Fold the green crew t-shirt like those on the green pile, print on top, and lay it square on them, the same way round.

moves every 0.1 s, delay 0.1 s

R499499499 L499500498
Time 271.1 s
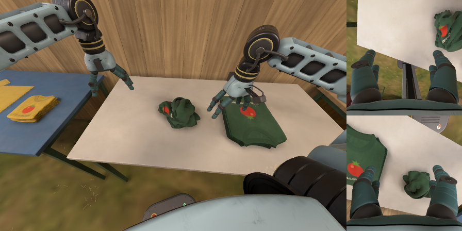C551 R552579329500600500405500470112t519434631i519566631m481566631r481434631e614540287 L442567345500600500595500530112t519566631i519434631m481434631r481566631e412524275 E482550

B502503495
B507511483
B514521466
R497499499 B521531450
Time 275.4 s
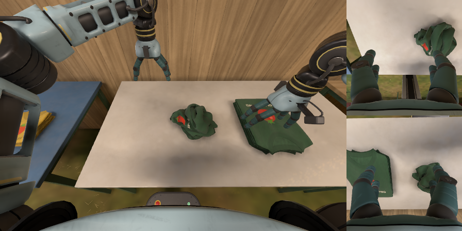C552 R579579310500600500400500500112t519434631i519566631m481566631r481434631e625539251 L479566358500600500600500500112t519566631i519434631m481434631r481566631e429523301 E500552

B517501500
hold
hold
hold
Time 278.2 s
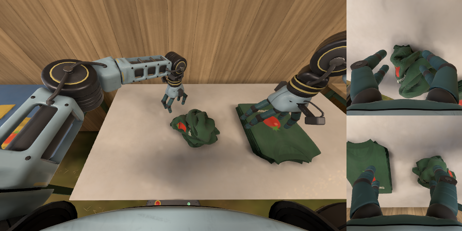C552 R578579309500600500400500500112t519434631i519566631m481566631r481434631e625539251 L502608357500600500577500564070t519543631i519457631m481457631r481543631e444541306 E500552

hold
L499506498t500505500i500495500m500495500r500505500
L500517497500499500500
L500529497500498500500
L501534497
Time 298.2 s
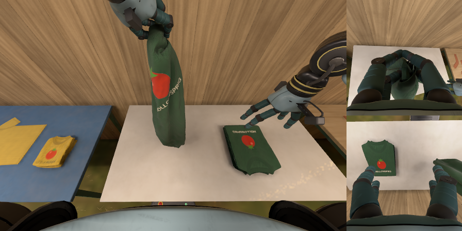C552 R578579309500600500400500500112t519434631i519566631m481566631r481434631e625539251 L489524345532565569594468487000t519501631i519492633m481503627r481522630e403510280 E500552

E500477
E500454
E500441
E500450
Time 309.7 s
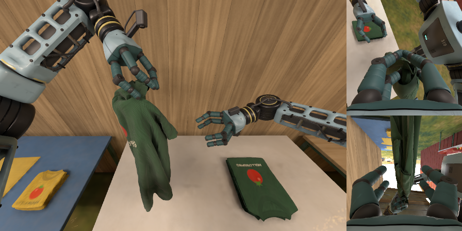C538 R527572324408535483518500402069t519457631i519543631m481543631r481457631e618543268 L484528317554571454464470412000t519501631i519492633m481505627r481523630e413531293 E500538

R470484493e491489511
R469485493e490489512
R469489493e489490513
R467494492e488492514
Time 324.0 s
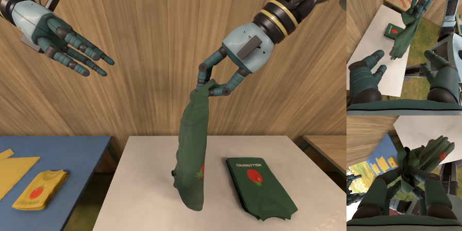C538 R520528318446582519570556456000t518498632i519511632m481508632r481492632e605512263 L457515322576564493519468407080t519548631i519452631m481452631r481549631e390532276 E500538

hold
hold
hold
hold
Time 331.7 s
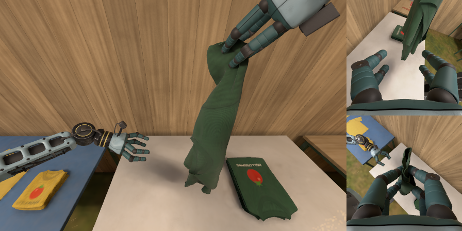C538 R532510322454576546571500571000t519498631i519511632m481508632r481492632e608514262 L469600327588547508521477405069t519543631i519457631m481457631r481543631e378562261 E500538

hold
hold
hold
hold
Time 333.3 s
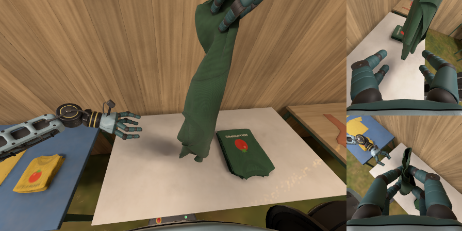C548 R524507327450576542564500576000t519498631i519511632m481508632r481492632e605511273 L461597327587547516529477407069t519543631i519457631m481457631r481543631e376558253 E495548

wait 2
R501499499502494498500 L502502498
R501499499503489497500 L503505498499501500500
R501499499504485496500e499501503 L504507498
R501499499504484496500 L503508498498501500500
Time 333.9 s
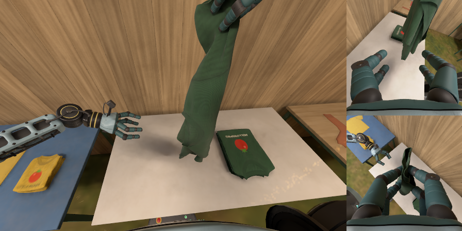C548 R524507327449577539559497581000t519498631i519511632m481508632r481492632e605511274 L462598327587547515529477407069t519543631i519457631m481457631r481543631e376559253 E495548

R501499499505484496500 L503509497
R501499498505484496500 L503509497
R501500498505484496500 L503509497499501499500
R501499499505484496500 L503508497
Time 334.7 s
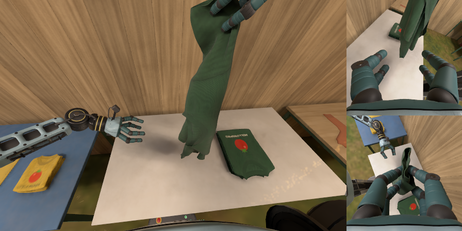C548 R524507327444578528527485595000t519498631i519511632m481508632r481492632e604513277 L463604326587547512527474407069t519543631i519457631m481457631r481543631e377561255 E495548

R501499499505484497500 L503508497
R501500499505484497500 L503508497499501500500
R501500498505484496500 L503509497
R500499498505484496500e493498505 L504509497498501500500
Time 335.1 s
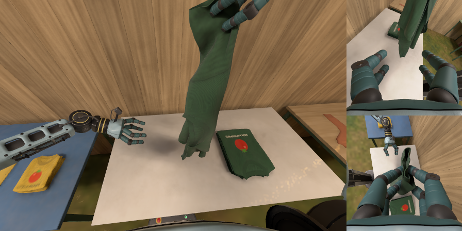C548 R524507327442579522508479597000t519499631i519511632m481508632r481492632e602513280 L465607325588547511526472407069t519543631i519457631m481457631r481543631e377562256 E495548

R500499499504484496500 L503509498
R500499499504484496500 L503508498499501500500
R500499499505484496500 L503508497499501500500
R500499498505485496500 L503507497
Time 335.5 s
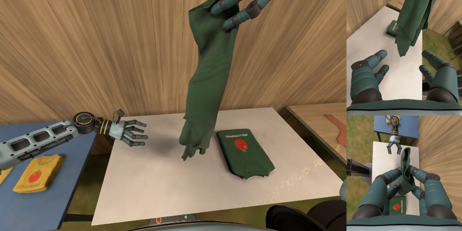C548 R524507327443581515489474596000t519499631i519511632m481508632r481492632e600513281 L466610325588547509525471408069t519543631i519457631m481457631r481543631e378564257 E495548

R501499498503489497500t500529478 L503505498
hold
hold
hold
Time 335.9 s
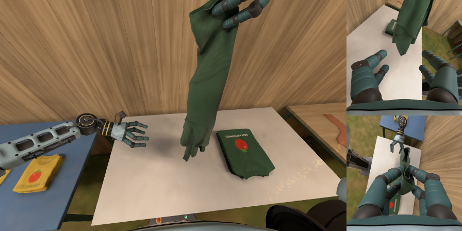C548 R524507327444582510475471592000t519499631i519511632m481508632r481492632e598512283 L466612325588547508524470408069t519543631i519457631m481457631r481543631e379564258 E495548

R500500498501500500500
hold
hold
hold
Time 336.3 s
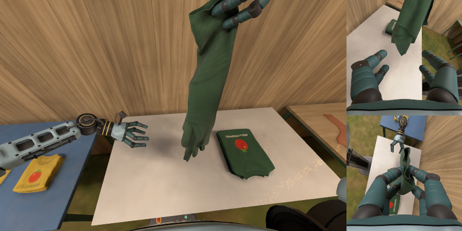C548 R524507327444582510474471592000t519499631i519511632m481508632r481492632e598512283 L466612325588547508524470408069t519543631i519457631m481457631r481543631e379564258 E495548

hold
hold
hold
hold
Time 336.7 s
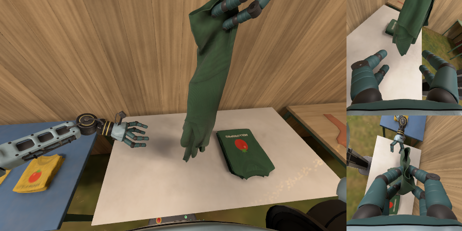C548 R524507327444582510474471592000t519499631i519511632m481508632r481492632e598513283 L466612325588547508524470408069t519543631i519457631m481457631r481543631e379564258 E495548

hold
hold
hold
hold
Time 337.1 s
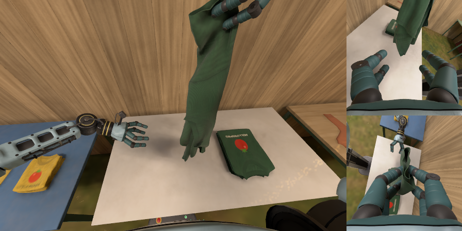C548 R524507327444582510474471592000t519499631i519511632m481508632r481492632e598513283 L466612325588547508524470408069t519543631i519457631m481457631r481543631e379564258 E495548

hold
hold
hold
hold
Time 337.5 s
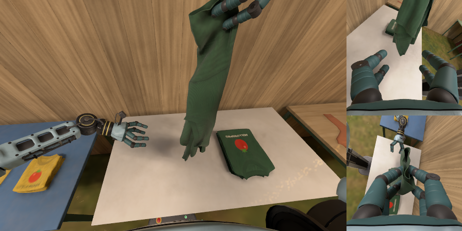C548 R524507327444582510474471592000t519499631i519511632m481508632r481492632e598513283 L466612325588547508524470408069t519543631i519457631m481457631r481543631e379564258 E495548

hold
hold
hold
hold
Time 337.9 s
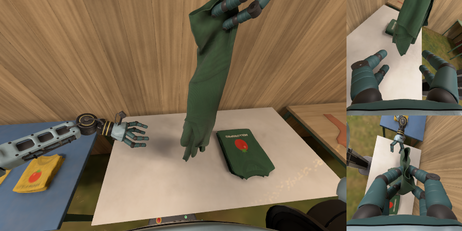C548 R524507327444582510474471592000t519499631i519511632m481508632r481492632e598513283 L466612325588547508524470408069t519543631i519457631m481457631r481543631e379564258 E495548

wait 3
R500499496500499500500 L500499499493497499500t500494500i500505500m500506500r500495500
R499499494 L501499500485495499500t500490500m500510500
R498499492501498499500 L501498501480493499500t500495500m500505500r500495500
R498499492501498499500 L502498501478492499500t500495500i500505500m500505500r500495500
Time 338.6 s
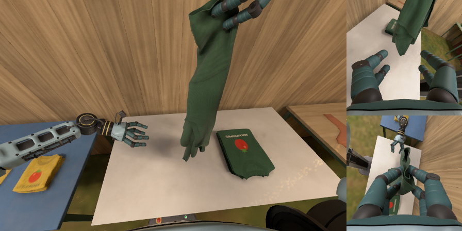C548 R524507326444582510474471592000t519499631i519511632m481508632r481492632e598513283 L466612325588547507526464411062t519538631i519460631m481461631r481540631e379564258 E495548

R498499492501498498500 L502497501478491499500i500505500m500503500r500495500
R498499492500498499500 L502498501478491499500i500505500r500495500
R497499491500498499500 L502498501478491500500t500494499i500509499m500510499r500491499e504495510
R497500492500498499500 L501498501478492500500t500499500i500501500m500501500r500499500
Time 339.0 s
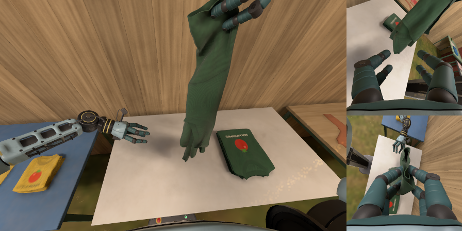C548 R523507324445583509472471591000t519499631i519511632m481508632r481492632e598512283 L467611325588547503534442426052t519534631i519465631m481466631r481535631e380564261 E495548

R497500492501498499500 L501498502478492500500r500501500
R498500492501498499500 L501498502478492499500i500498500r500502500
R498499491501497499500 L502498502478492499500
R498499491 L502498501478491499500
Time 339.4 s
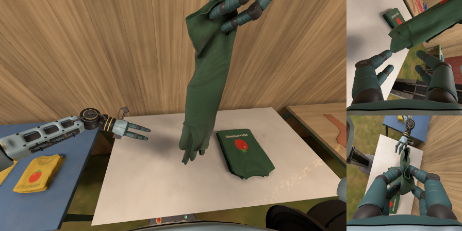C548 R522507322446583509469471591000t519499631i519511632m481508632r481492632e598512283 L467611326588547499540425447049t519532631i519467631m481468631r481533631e381563263 E495548

R498499491500497499500 L502498501478491499500
R498499492500498499500 L501498501478491499500
R498499492501498499500 L501497501478492499500
R497499492501498499500 L502498501478492500500
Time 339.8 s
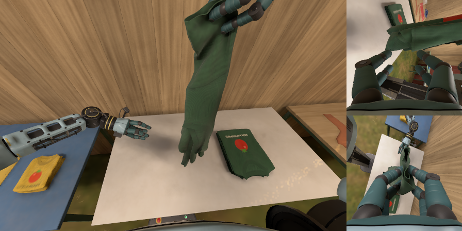C548 R521507320446584507466471590000t519499631i519511632m481508632r481492632e598512283 L468611327589546496543414472049t519532631i519467631m481467631r481533631e382563266 E495548

R497499492501498499500 L502498501478492500500
R498499492500498499500 L502498501478492500500e504495508
R498500492500498498500 L502498502479492500500
R498500491501498498500 L503498502478492501500
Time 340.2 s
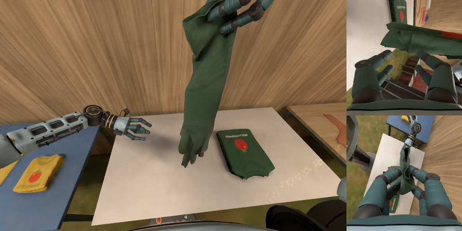C548 R520507318447585507464471589000t519499631i519511632m481508632r481492632e598511283 L468610328590544493544410499049t519532631i519467631m481467631r481533631e383562268 E495548

R498499491501498499500 L504498502478493502500
R498499491501498499500 L505498502478493503500
R498499492500498499500e499497498 L507498501478494504500
R498499492501498499500 L507498502478494504500
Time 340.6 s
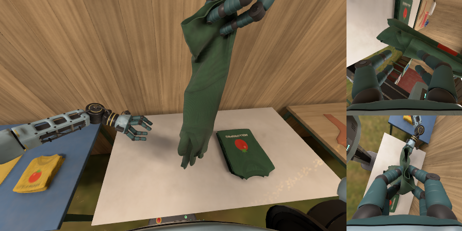C548 R519507315448585506462471588000t519499631i519511632m481508632r481492632e597511282 L469609329590543490544414526049t519532631i519467631m481467631r481533631e385561271 E495548

R498499492501498499500 L507497502478494504500
R498499491501497499500 L506497502478494504500
R498499491 L506497502478494505500
R498500492500498499500 L506498502478494505500
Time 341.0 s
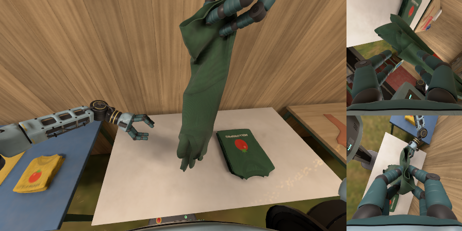C548 R519507313449586506460470587000t519499631i519511632m481508632r481492632e597510282 L471609330589544484545426550049t519532631i519467631m481467631r481533631e388559275 E495548

R498500494 L507498502477494505500
R499500496500499499500 L507498502478494504500
L507498502478494504500
L506498502478494504500e513496514
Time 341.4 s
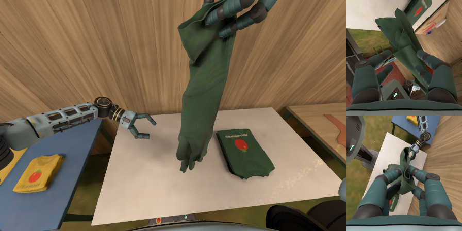C548 R518507311450586505458471586000t519499631i519511632m481508632r481492632e597510282 L473608331587544479545445571049t519532631i519467631m481467631r481533631e391558279 E495548

L506498502478494504500
L506497502478494504500
L506498501478494504500
L506498501477494504500
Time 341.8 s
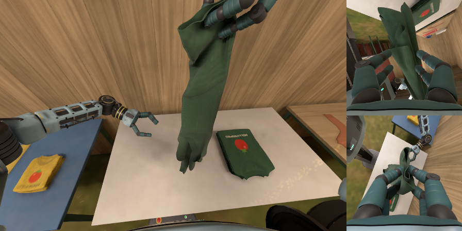C548 R518507311450587505458471586000t519499631i519511632m481508632r481492632e597509282 L475608332587542474541468585049t519532631i519467631m481467631r481533631e395557282 E495548

L507498501477494504500
L506498502479494504500
L505498501485496503500
L502499500
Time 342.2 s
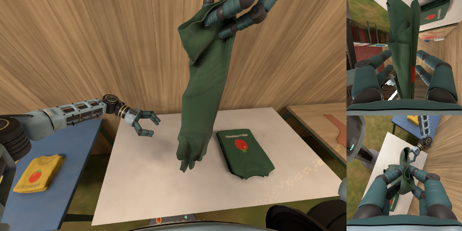C548 R518507311450587505458471586000t519499631i519511632m481508632r481492632e597510282 L478607333587538469536493593049t519532631i519467631m481467631r481533631e398557285 E495548

hold
R500499498
hold
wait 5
L509500499500505500500t500495500i500505500m500505500r500495500
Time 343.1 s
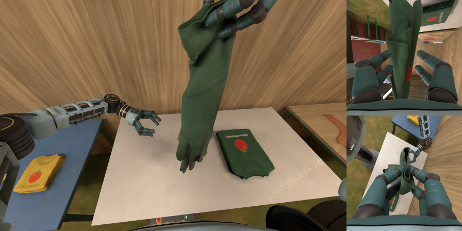C548 R518507311450587505458471586000t519499631i519511632m481508632r481492632e597510282 L478607333587537468534500594049t519532631i519467631m481467631r481533631e399557286 E495548

L518502500500511499500
L527503501500516499500t500495500i500505500m500505500r500495500
L530503502500517499500t500495500i500505500m500505500r500495500
L530502502500517499500t500495500i500505500m500505500r500495500
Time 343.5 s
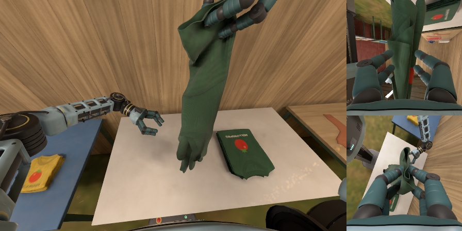C548 R518507311450587505458471586000t519499631i519511632m481508632r481492632e597510282 L482608333584537460543500590041t519528631i519471631m481471631r481529631e407559291 E495548

L529502501499517499500t500499500i500502500m500502500r500498500
L529503500499517499500t500493498i500511497m500511497r500489497
L527502499500516499500t500499500i500501500m500502500r500499500
L520501498500511499500t500493498i500510497m500511497r500490497
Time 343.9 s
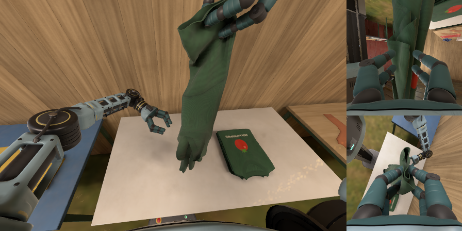C548 R518507311450587505458471586000t519499631i519511632m481508632r481492632e596509281 L492609334574535443561500580031t519524631i519476631m481476631r481524631e425564297 E495548

Lt500502501i500498501m500498501r500502501
Lm500497501
hold
Li500497501
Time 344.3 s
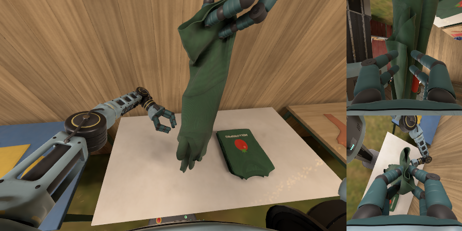C548 R518507311450587505458471586000t519499631i519511632m481508632r481492632e596509281 L497609334569534436568500573026t519522631i519480630m481480630r481520630e439567298 E495548

hold
hold
hold
L499499496
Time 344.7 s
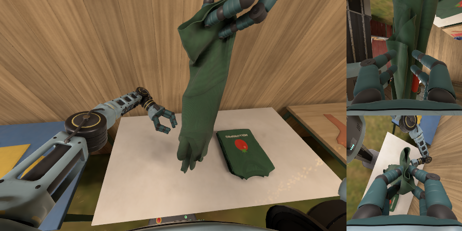C548 R518507311450587505458471586000t519499631i519511632m481508632r481492632e597509281 L497610334569534436568500573030t519523631i519477631m481477631r481522631e440567298 E495548

L498499495
hold
hold
hold
